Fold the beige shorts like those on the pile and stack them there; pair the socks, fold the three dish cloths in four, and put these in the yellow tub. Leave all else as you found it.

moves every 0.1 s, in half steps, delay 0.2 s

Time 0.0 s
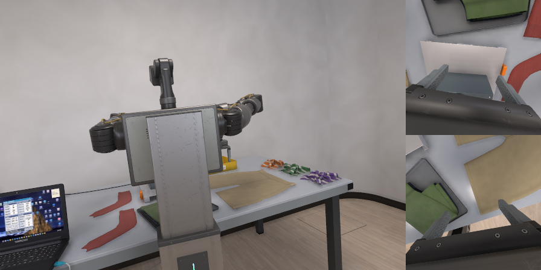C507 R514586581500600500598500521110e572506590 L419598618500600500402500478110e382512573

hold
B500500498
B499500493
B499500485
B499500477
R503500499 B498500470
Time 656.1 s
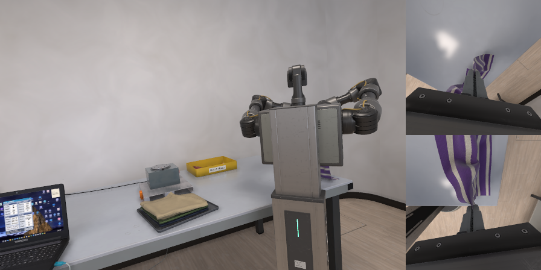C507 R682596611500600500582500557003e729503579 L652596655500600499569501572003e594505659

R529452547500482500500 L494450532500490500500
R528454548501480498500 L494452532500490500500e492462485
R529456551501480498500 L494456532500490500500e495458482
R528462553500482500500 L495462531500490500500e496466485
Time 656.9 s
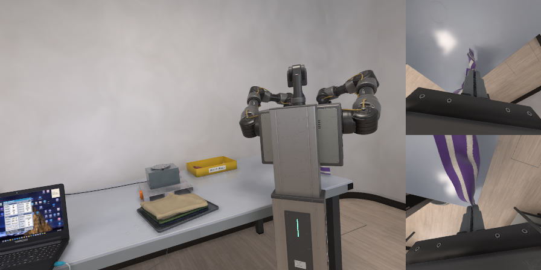C507 R694577630499600499564501577003e723493578 L649578668500600499558501581003e591493654

R522488552503482499500 L499488522500490500500
R515492538501488498500 L500494515500494500500
R509498519 L500498509
R504498506500498500500
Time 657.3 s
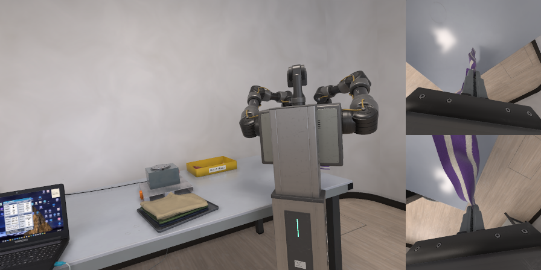C507 R700574643500600499552501585003e714493584 L649574674500600499551501586003e591492654

R500500500
hold
hold
hold
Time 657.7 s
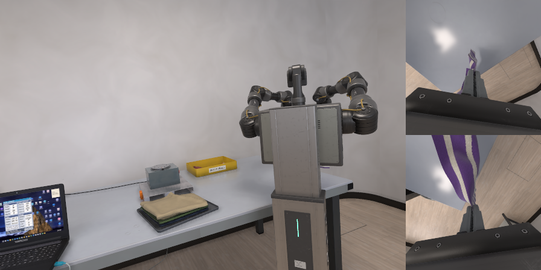C507 R701574645500600499550501586003e713493585 L649574675499600499551501586003e592492654

hold
hold
hold
hold
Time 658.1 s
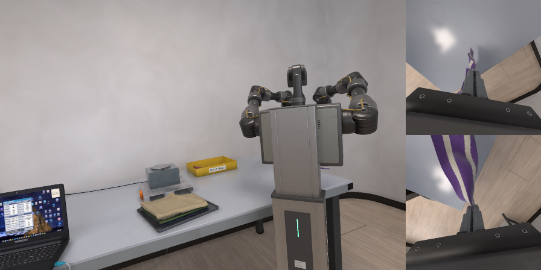C507 R700574645500600499551501586003e713493585 L649574675500600499551501586003e592492654

hold
hold
hold
hold
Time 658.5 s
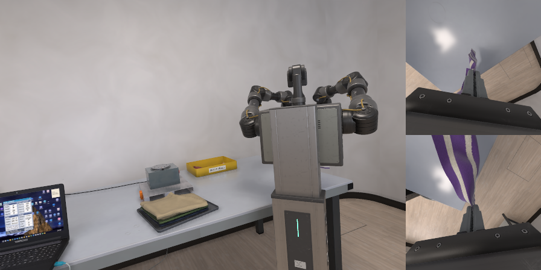C507 R701574645500600499551501586003e713493585 L649574675500600499551501586003e592492654

hold
B501500502
B503500509
B506500520
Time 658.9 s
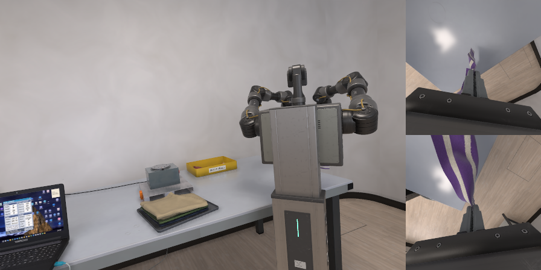C507 R701574645500600499551501586003e713493585 L649574675500600499551501586003e592492654

L497500501500498500500 B509500532
R497500503 B512500543
L494502504 B514501551
R497500503 B517501559
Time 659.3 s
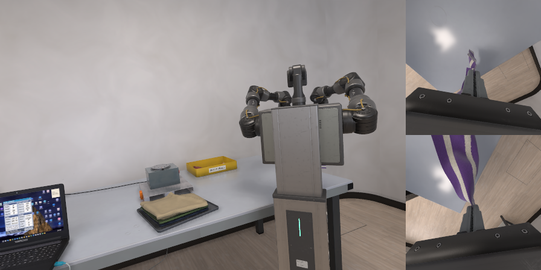C507 R696574651500600500546500589003e711493592 L643574678499600500546501589003e586492654

R497500501500498500500 B519501567
R497500501 B521501572
B522502578
L498498499 B524502582
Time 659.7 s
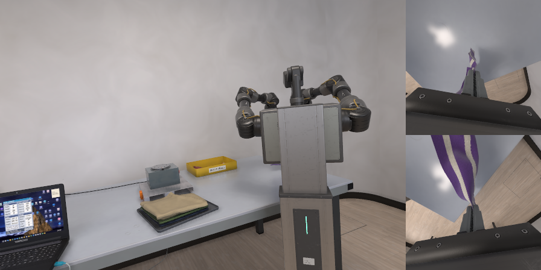C507 R676574670500600499530500595003e702493614 L619574688500600500530501595003e568492655

B524502583
B524502583
B523502582
B523502578
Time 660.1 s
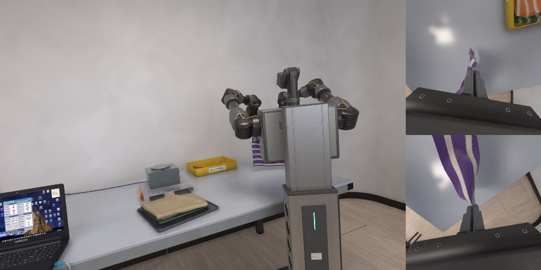C507 R645574691500600499507501600003e683493642 L586574695500600499507501600003e544492651

B522502575
B520502569
B518501563
B516501554
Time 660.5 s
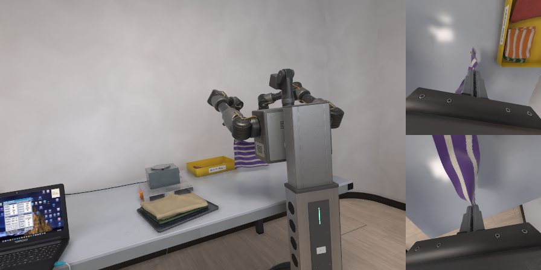C507 R611574704500600499484501599003e658493665 L552574694500600499484501599003e521492641

B514501546
L504498500 B511501537
B507501526
R504500500 B504501515
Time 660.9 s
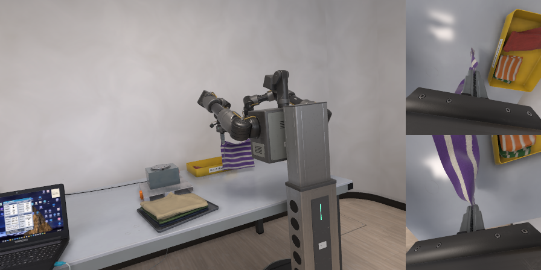C507 R584574708501600499468501595003e638493677 L528574689500600499468501595003e506492632

R507498499 L504498500
hold
hold
hold
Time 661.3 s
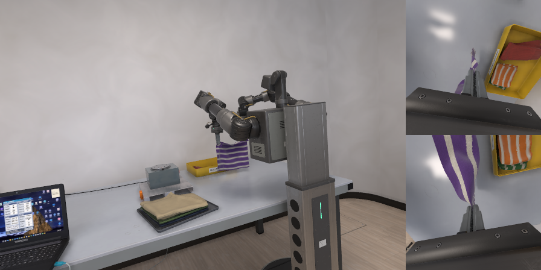C507 R576574708501600500463501593003e632493681 L521574686500600499463501593003e502492628

hold
B500500500
hold
hold
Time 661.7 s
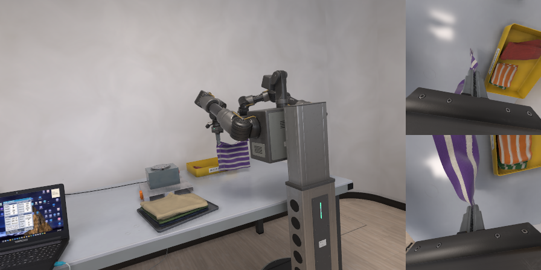C507 R577574708500600500463501593003e632493681 L521574687500600499463501593003e502492628

hold
hold
hold
hold
